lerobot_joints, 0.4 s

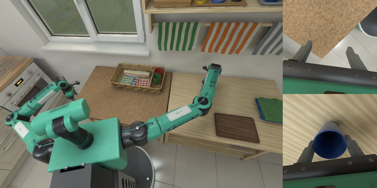R joints 85 79 -88 43 92 -86 -56, 460 -873 100, 0 -1 -100, 35 -94 0, 72. L joints 83 51 -73 111 90 -102 -22, 541 246 184, 1 0 -100, -99 -16 -1, 84. Torso joints 540. Base. Camera -180 -302 1038, 59 0 -80, -16 -98 -11
{"right_j1.pos": 84.6, "right_j2.pos": 78.6, "right_j3.pos": -88.4, "right_j4.pos": 42.9, "right_j5.pos": 91.8, "right_j6.pos": -86.4, "right_j7.pos": -56.1, "right_grip.pos": 66, "left_j1.pos": 83.4, "left_j2.pos": 51.2, "left_j3.pos": -73.3, "left_j4.pos": 111.1, "left_j5.pos": 89.9, "left_j6.pos": -101.7, "left_j7.pos": -21.8, "left_grip.pos": 77, "t1.pos": 540.2, "forward.pos": 0.0, "left.pos": 0.0, "turn_left.pos": 0.0}

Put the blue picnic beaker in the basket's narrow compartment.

{"right_j1.pos": 89.8, "right_j2.pos": 79.2, "right_j3.pos": -85.8, "right_j4.pos": 44.7, "right_j5.pos": 86.9, "right_j6.pos": -92.4, "right_j7.pos": -54.9, "right_grip.pos": 63, "left_j1.pos": 83.4, "left_j2.pos": 51.2, "left_j3.pos": -73.3, "left_j4.pos": 111.1, "left_j5.pos": 89.9, "left_j6.pos": -101.7, "left_j7.pos": -21.8, "left_grip.pos": 77, "t1.pos": 540.2, "forward.pos": 0.0, "left.pos": 0.0, "turn_left.pos": 0.0}
